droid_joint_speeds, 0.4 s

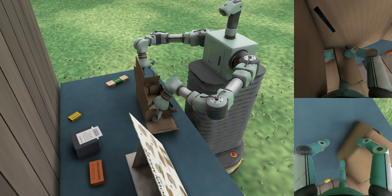R joints 78 45 -69 101 -110 94 121, 510 -142 81, 4 48 -88, 8 87 48, 79, tips 0 -47 146, 41 23 147, -42 22 147. L joints 82 36 -92 112 -160 94 141, 576 136 12, 55 -2 -83, 3 100 0, 1, tips 0 12 132, 2 -4 131, -8 -3 131. Torso joints 251. Base. Camera 866 1004 853, -24 -76 -61, -95 32 -3

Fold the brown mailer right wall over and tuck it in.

[0.03, -0.19, 0.12, -0.02, 0.05, -0.07, 0.20, 0.44, 0.000, 0.000, 0.000, 0.000, 0.000, 0.000, 0.003, 0.000, 0.000, 0.00, 0.00, 0.00, 0.00, 0.00, 0.00, 0.00, 0.93, 0.000, 0.000, 0.000, 0.000, 0.000, 0.000, 0.000, 0.000, 0.000, 0.000, 0.000, 0.000, 0.000]
